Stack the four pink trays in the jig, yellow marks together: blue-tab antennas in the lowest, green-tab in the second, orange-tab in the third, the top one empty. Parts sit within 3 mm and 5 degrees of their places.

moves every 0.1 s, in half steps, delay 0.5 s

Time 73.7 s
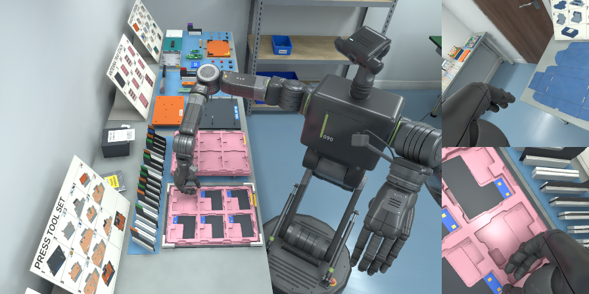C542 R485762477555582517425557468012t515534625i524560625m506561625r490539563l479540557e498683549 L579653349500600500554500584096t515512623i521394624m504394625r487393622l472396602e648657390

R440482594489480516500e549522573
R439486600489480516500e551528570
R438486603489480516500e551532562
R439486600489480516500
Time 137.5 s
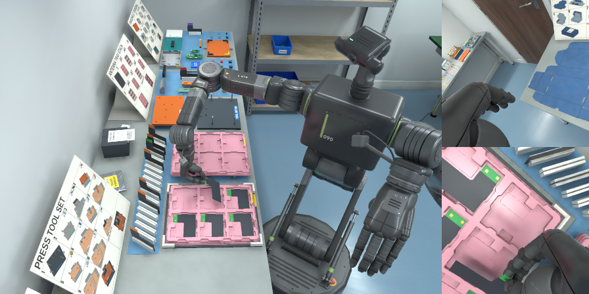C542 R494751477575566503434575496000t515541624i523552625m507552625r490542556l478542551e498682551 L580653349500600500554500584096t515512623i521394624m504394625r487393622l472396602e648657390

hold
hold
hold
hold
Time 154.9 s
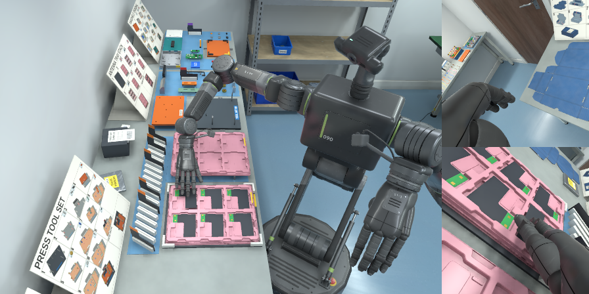C542 R480771498499600501507501400027t556604574i527643597m504648606r482645598l460623585e515689579 L580653349500600500554500584096t515512623i521394624m504394625r487393622l472396602e648657390

R453426519
R449428519
R455438515
R475462508
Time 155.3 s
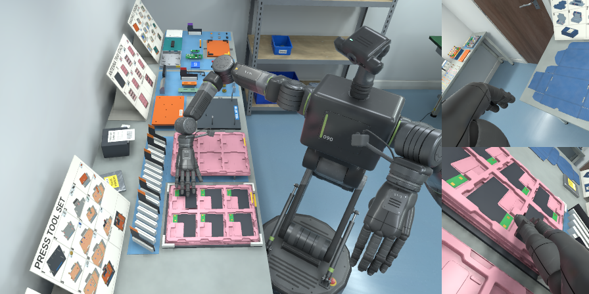C542 R480769498499600501507501400027t556604574i527643597m503648607r482645598l460623585e515689579 L580653349500600500554500584096t515512623i521394624m504394625r487393622l472396602e648657390

R492486502
hold
hold
Rm501505496
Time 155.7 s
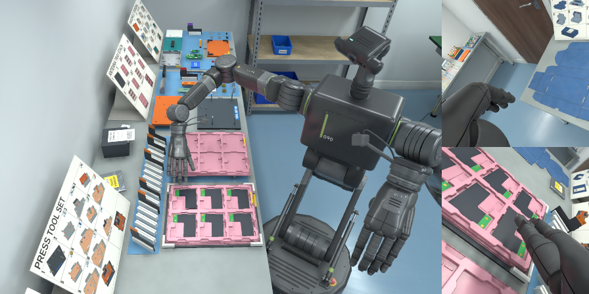C542 R471755501499600501507501400027t556604574i527643597m504648607r482645598l460623585e516689581 L580653349500600500554500584096t515512623i521394624m504394625r487393622l472396602e648657390

hold
Rm501505495
hold
hold
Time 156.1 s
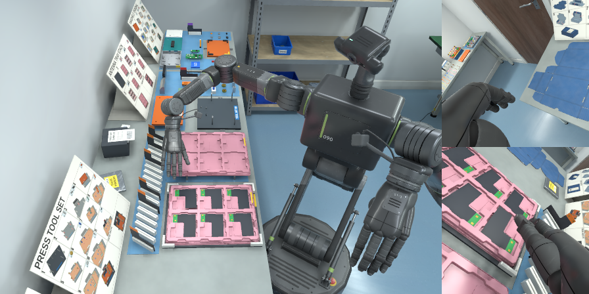C542 R467751502499600501507501400027t556604574i527643597m504648607r482645598l460623585e516688580 L580653349500600500554500584096t515512623i521394624m504394625r487393622l472396602e648657390

hold
hold
hold
hold
R512506497
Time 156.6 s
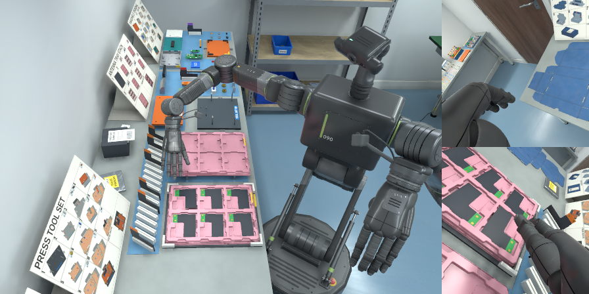C542 R467751502499600501507501400030t556604574i527643597m505653602r482645598l460623585e516688580 L580653349500600500554500584096t515512623i521394624m504394625r487393622l472396602e648657390

R522516494
R538530489501500497500
R551542484
R552552483499500498500
R545556485e501508497
R528550492e493504492
R514540496e491500489
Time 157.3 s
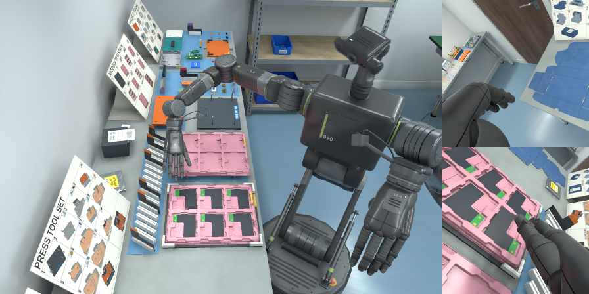C542 R469753502499600501507501400030t556604574i527643597m505654602r482645598l460623585e516688580 L580653349500600500554500584096t515512623i521394624m504394625r487393622l472396602e648657390

R507528500e493500492
R502512499e494498494
R502502499e495494496
hold
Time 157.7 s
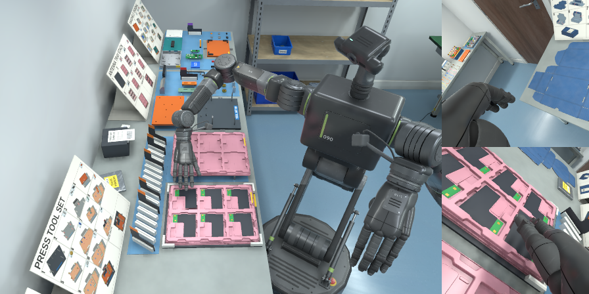C542 R479764498501600501507501400030t556604574i527643597m505654602r482645598l460623585e516689581 L580653349500600500554500584096t515512623i521394624m504394625r487393622l472396602e648657390

R503498501
hold
Rm500499502
Rm499499502
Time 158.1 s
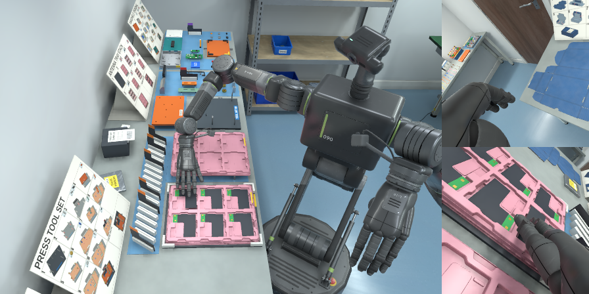C542 R481771498501600501507501400030t556604574i527643597m505654602r482645598l460623585e514688579 L579653349500600500554500584096t515512623i521394624m504394625r487393622l472396602e648657390

hold
hold
Rm500499502
hold
Rm500499502
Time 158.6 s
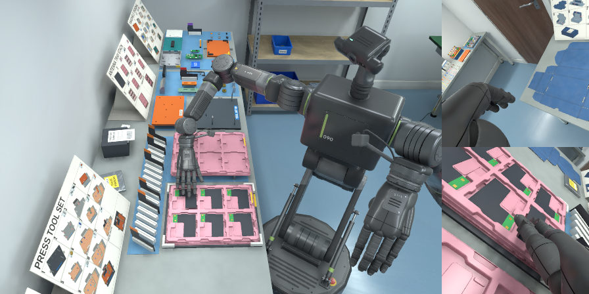C542 R481771498501600501507501400030t556604574i527643597m505654602r482645598l460623585e514688579 L580653349500600500554500584096t515512623i521394624m504394625r487393622l472396602e648657390

Rm500499501
hold
Rm500499501
Rm500499501
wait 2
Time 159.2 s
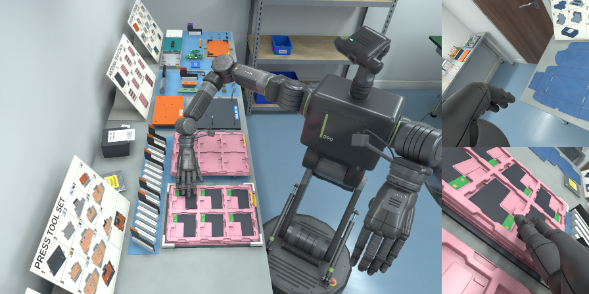C542 R481771498501600501507501400029t556604574i527643597m504651605r482645598l460623585e514688579 L580653349500600500554500584096t515512623i521394624m504394625r487393622l472396602e648657390

R500498500
R497498499
R497498499m500501499
R497498499
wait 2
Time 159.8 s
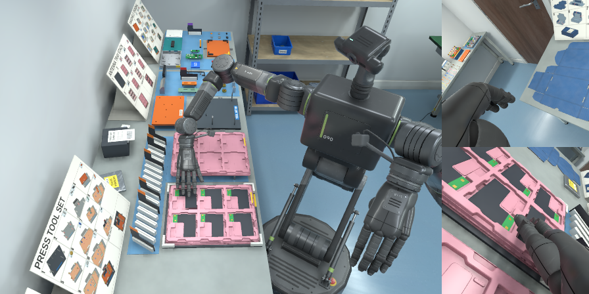C542 R481771498501600500507500400027t556604574i527643597m504648608r482645598l460623585e514688579 L580653349500600500554500584096t515512623i521394624m504394625r487393622l472396602e648657390

hold
R498478501
R490456503
R471436510
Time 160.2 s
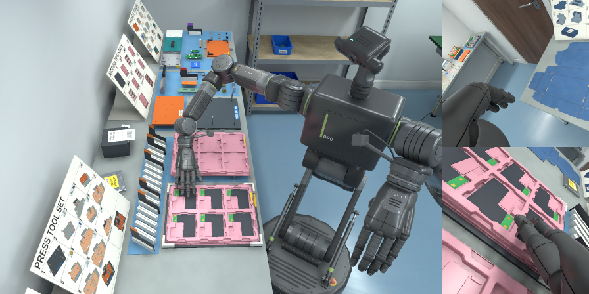C542 R480771498501600500507500400027t556604574i527643597m504648608r482645598l460623585e514688578 L580653349500600500554500584096t515512623i521394624m504394625r487393622l472396602e648657390

R455426518
R449428519
R454438516
R475464508
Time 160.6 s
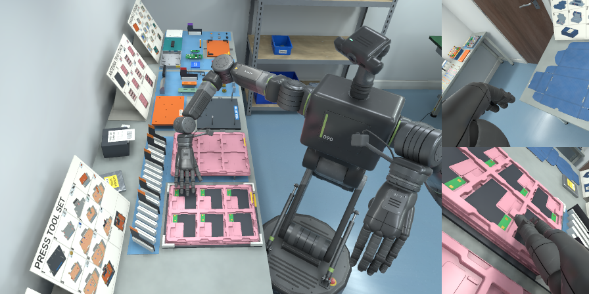C542 R479768498501600501507501400027t556604574i527643597m504649608r482645598l460623585e514688579 L579653349500600500554500584096t515512623i521394624m504394625r487393622l472396602e648657390

hold
hold
R503498501
hold
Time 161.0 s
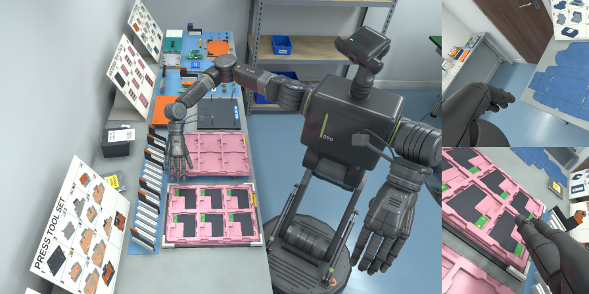C542 R470754501501600500507500400027t556604574i527643597m504649608r482645598l460623585e516688580 L580653349500600500554500584096t515512623i521394624m504394625r487393622l472396602e648657390

Rt510493504i498495506m500492507r500499501
Rt522469520i493484516m499457521r501480515l501493507
Rt515439538i491475521m500415508r504428519l506458520
Rt482415546i491468521m502406468r507401486l515424501
Rt442412532m503439446r507421456l517426470
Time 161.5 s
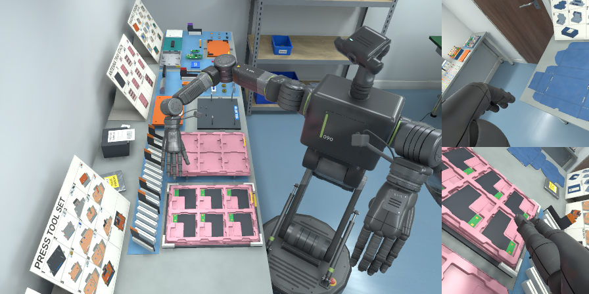C542 R467751502501600501507501400027t556604574i527643597m504649608r482645598l460623585e515688579 L580653349500600500554500584096t515512623i521394624m504394625r487393622l472396602e648657390

Rt444438514i497486506m502478460r504464450l507456457
Rt466473501i499495502m501499484l505489473
Rt492487497m500500495l504501490
Rt495495498m500500496l502501496
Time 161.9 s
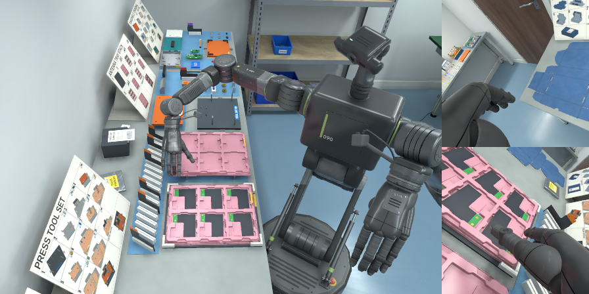C542 R467751502501600501507501400024t576565600i519625614m503584627r484599619l464599601e515688579 L580653349500600500554500584096t515512623i521394624m504394625r487393622l472396602e648657390

Rt496503500i500497501r500500499l502501497
R508498505t496512501i500492502
R513498511t499514500i500489502
R521498520t499513495i500488501
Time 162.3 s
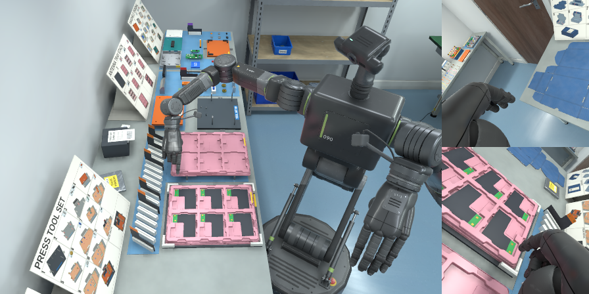C542 R467751502501600501507501400067t519493625i515606624m506544578r490540568l477538563e515688580 L580653349500600500554500584096t515512623i521394624m504394625r487393622l472396602e648657390

R530500526499500498500t500511489i500489495e531514528
R535500531497502499500t500512484i500490491
R536500532t501509486i500490484
R536500532t501511492i501490486
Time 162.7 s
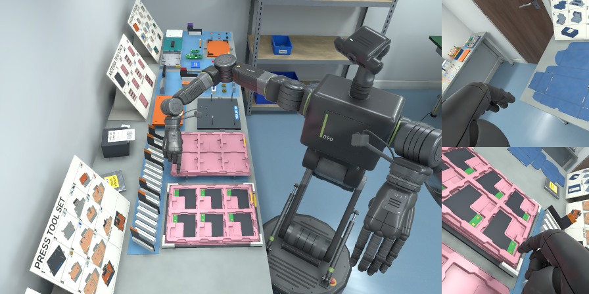C542 R468751503501600501507501400060t516497625i515600625m506544574r490540566l479539560e515688580 L580653349500600500554500584096t515512623i521394624m504394625r487393622l472396602e648657390

R536502532t501511497i501490491
R536502532498502501500t500506499i501490497
R536502532i501494499
R535500531i501495500
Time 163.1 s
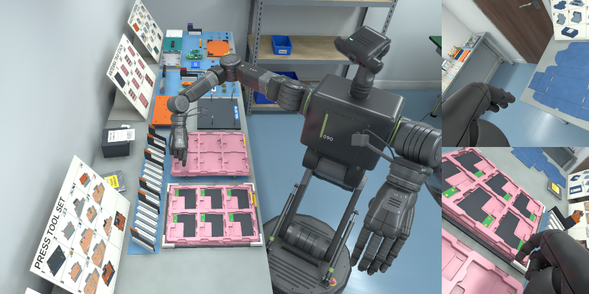C542 R474751509501600500506499400036t516513612i515585619m506544574r490540566l479539560e521690585 L580653349500600500554500584096t515512623i521394624m504394625r487393622l472396602e648657390

R536502532i500496500
R536502532499502498500
R536502532t501503500i500498500e547508523
R536500532498500501500t500501500e547510521
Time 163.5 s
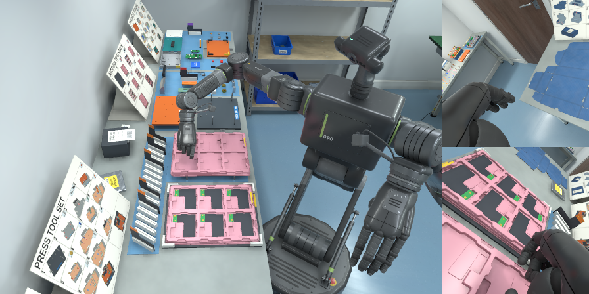C542 R481752516500600499505499400019t517524606i517572608m506544574r490540566l479539560e530691592 L580653349500600500554500584096t515512623i521394624m504394625r487393622l472396602e648657390

R535500531498500501500t500503500i500497499m500500499r500500499l500500499e548506518
R535502531t500501500i500499500m501500500r500499500l500499500e548504518
R535504531500502500500i500498500m500501500r500500499l501500500
R527512526t501504499i501497499m500500499r500500499l500500499
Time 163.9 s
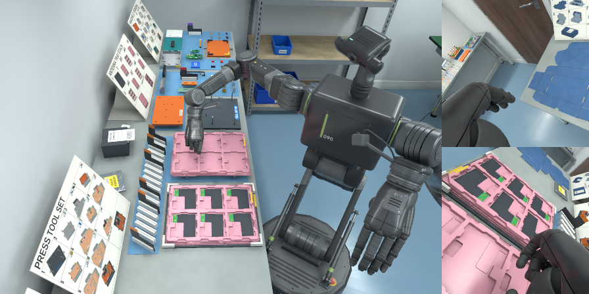C542 R489753523501600498504498400017t516523606i517567608m506543574r490540566l479539560e539691598 L580653349500600500554500584096t515512623i521394624m504394625r487393622l472396602e648657390

R520520518t501501500i500501500m499500500r500501500l500501500
R512522509499500498500t500501500r500500501
R505518504m500500501r500500501l500500501
R503510501
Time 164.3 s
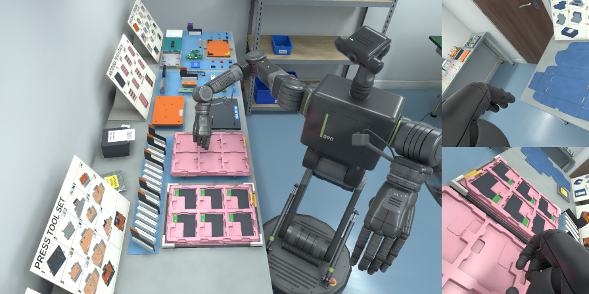C542 R496754530500600497504497400014t517526606i517566608m507543574r490540566l479539559e550693602 L580653349500600500554500584096t515512623i521394624m504394625r487393622l472396602e648657390

R501502497
R501498497
hold
hold
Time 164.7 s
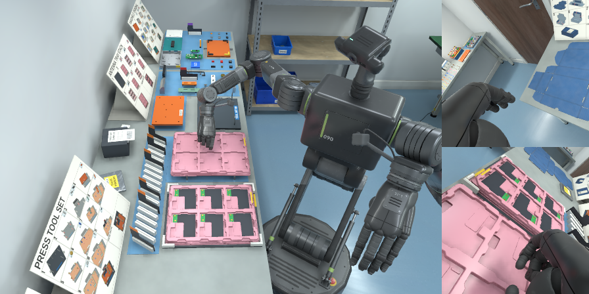C542 R500758533500600496503496400012t517527606i518566608m506543574r490540566l478540559e556694603 L580653350500600500554500584096t515512623i521394624m504394625r487393622l472396602e648657390

hold
R501498497
hold
hold
R501498497
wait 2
R501512497
R501526497
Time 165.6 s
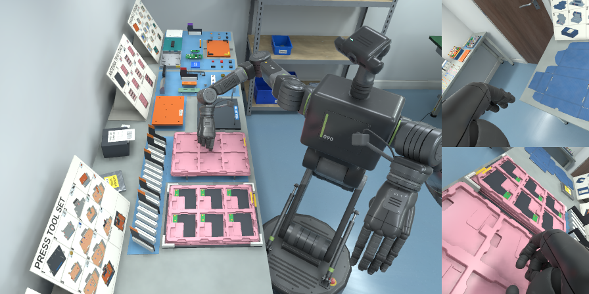C542 R500759533500600496503496400013t517527606i517567608m506544574r490540566l478539560e556694603 L580653350500600500554500584096t515512623i521394624m504394625r487393622l472396602e648657390

R500534500
R500534500
R502524499501500502500
R502512499
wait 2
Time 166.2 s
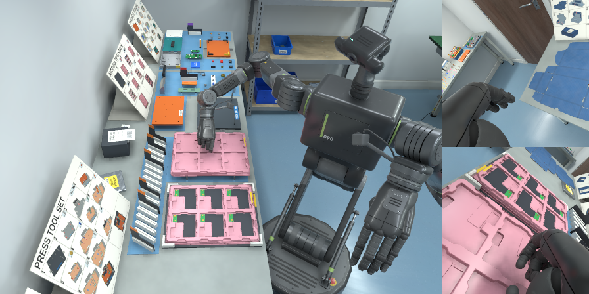C542 R500762533501600496503496400013t517527606i517567608m506544574r490540566l478539560e555695603 L580653349500600500554500584096t515512623i521394624m504394625r487393622l472396602e648657390

hold
Rt501502501i500498500
Rt500504501i500495501
hold
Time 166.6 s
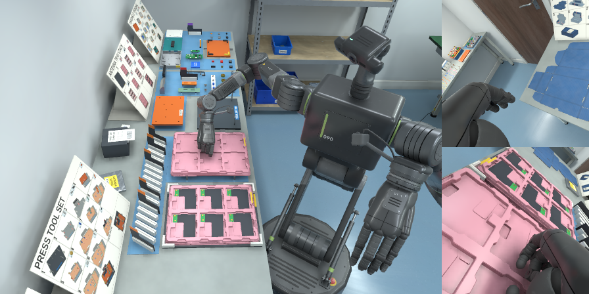C542 R500767533500600497503497400013t517528606i517567607m506544574r490540566l478539560e554696603 L580653350500600500554500584096t515512623i521394624m504394625r487393622l472396602e648657390

Ri500495500
Rt501502500i501495500
Ri501495500
Rt501502500i500501500
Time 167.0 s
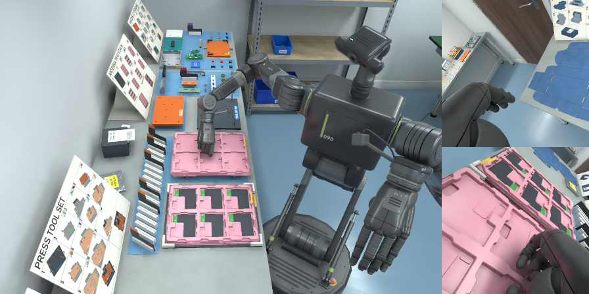C542 R500767533500600497503497400012t517528606i517566607m506544574r490540566l478539560e554696603 L580653350500600500554500584096t515512623i521394624m504394625r487393622l472396602e648657390

R502502499t500499500i499500500
Rt500501499i500498499m500500499r500500499l501500499
R502502499t500503499i501495498m500500497r500500497l501500497
Rt501505499i501494498
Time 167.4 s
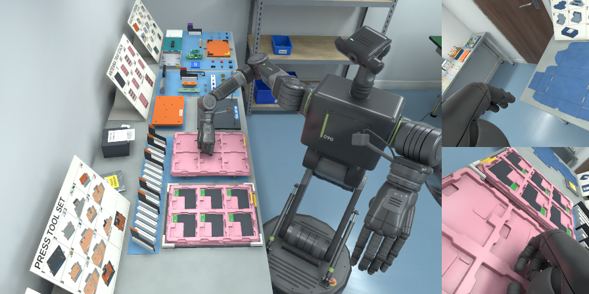C542 R500767533500600497503497400005t517532606i518561608m506544574r490540566l478539560e554696602 L580653350500600500554500584096t515512623i521394624m504394625r487393622l472396602e648657390

Rm500500497r500500497
Ri501494498m500500497r500500497l501500498
R502500499m500500497l501501498
Rm500500497r500500497l501501498
R502498499m500500497r500500497l500500498
R502496499
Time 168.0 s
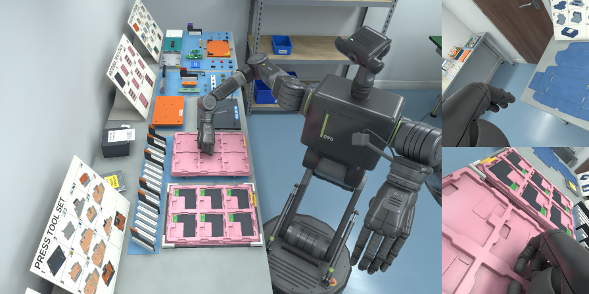C542 R500767533500600497503497400004t518533605i518560607m506544572r490540564l479539557e554697602 L580653350500600500554500584096t515512623i521394624m504394625r487393622l472396602e648657390

R502492499m500500497r500501497l500500498
R501484497501500497500
R501470495502498496500t500506497i501493497m500500497l500501498
R502458485502498496500
